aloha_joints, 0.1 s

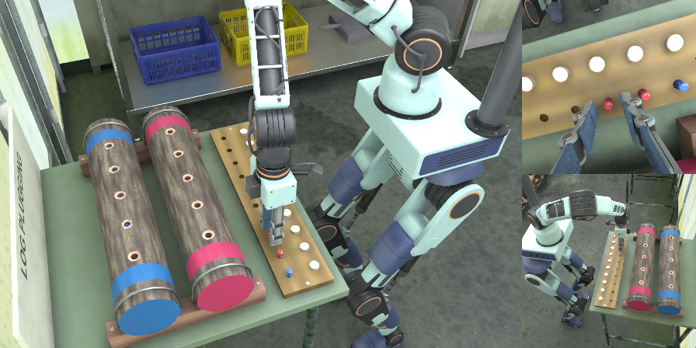R joints -149 -54 -119 125 -70 49 76, 400 125 48, 0 0 -100, 0 100 0, 34. Torso joints 357. Base. Camera 646 746 887, -24 -66 -71, -94 34 0
[-2.601, -0.942, -2.082, 2.174, -1.221, 0.853, 1.327, 0.25, 0.357, 0.000, 0.000, 0.000]

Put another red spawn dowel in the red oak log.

[-2.606, -0.959, -2.090, 2.173, -1.244, 0.853, 1.341, 0.06, 0.357, 0.000, 0.000, 0.000]
